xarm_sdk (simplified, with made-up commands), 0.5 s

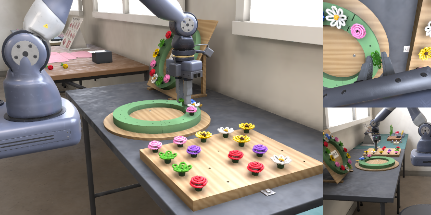R 483 -81 106, 0 -1 -100, 26 -97 1, 22. Base. Camera -17 -1006 396, 40 87 -29, 91 -42 -2
arm.set_servo_cartesian([483.1, -81.1, 105.7, 179.3, 0.4, 14.9])
arm.set_gripper_position(168)
base.move(0.0, 0.0, 0.0)

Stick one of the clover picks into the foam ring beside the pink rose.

arm.set_servo_cartesian([491.3, -60.9, 66.9, 179.7, 0.1, 14.9])
arm.set_gripper_position(129)
base.move(0.0, -0.2, 0.0)
